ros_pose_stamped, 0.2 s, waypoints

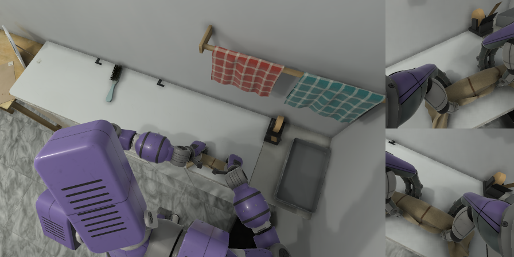R 395 -151 821, -16 23 -96, 99 -1 -16, 35, tips 16 20 124, 21 70 125, 4 71 125, -13 68 122. L 396 -32 822, -16 -22 -96, -99 1 16, 40, tips 16 -18 125, 21 -73 125, 5 -73 125, -12 -71 122. Base. Camera 144 -190 1965, 30 21 -93, 39 -92 -8
right_pose: {position: {x: 0.3948, y: -0.1515, z: 0.8210}, orientation: {x: -0.711, y: -0.689, z: -0.024, w: 0.138}}
right_gripper: {position: 0.0350}
right_thumb: {thumb_x: 0.0157, thumb_y: 0.0202, thumb_z: 0.1242}
right_index: {index_x: 0.0214, index_y: 0.0697, index_z: 0.1249}
right_middle: {middle_x: 0.0040, middle_y: 0.0708, middle_z: 0.1253}
right_ring: {ring_x: -0.0130, ring_y: 0.0679, ring_z: 0.1219}
left_pose: {position: {x: 0.3957, y: -0.0318, z: 0.8217}, orientation: {x: 0.702, y: -0.699, z: 0.021, w: 0.135}}
left_gripper: {position: 0.0395}
left_thumb: {thumb_x: 0.0156, thumb_y: -0.0184, thumb_z: 0.1245}
left_index: {index_x: 0.0212, index_y: -0.0725, index_z: 0.1252}
left_middle: {middle_x: 0.0045, middle_y: -0.0734, middle_z: 0.1251}
left_ring: {ring_x: -0.0121, ring_y: -0.0708, ring_z: 0.1220}
base: {forward: 0.0000, left: 0.0000, turn_left: 0.000}

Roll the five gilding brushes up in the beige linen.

right_pose: {position: {x: 0.3974, y: -0.1520, z: 0.8251}, orientation: {x: -0.712, y: -0.679, z: 0.023, w: 0.179}}
right_gripper: {position: 0.0315}
right_thumb: {thumb_x: 0.0154, thumb_y: 0.0233, thumb_z: 0.1238}
right_index: {index_x: 0.0214, index_y: 0.0699, index_z: 0.1256}
right_middle: {middle_x: 0.0040, middle_y: 0.0706, middle_z: 0.1252}
right_ring: {ring_x: -0.0128, ring_y: 0.0659, ring_z: 0.1214}
left_pose: {position: {x: 0.3986, y: -0.0317, z: 0.8255}, orientation: {x: 0.702, y: -0.689, z: -0.025, w: 0.179}}
left_gripper: {position: 0.0369}
left_thumb: {thumb_x: 0.0152, thumb_y: -0.0208, thumb_z: 0.1241}
left_index: {index_x: 0.0212, index_y: -0.0723, index_z: 0.1252}
left_middle: {middle_x: 0.0042, middle_y: -0.0740, middle_z: 0.1251}
left_ring: {ring_x: -0.0121, ring_y: -0.0698, ring_z: 0.1220}
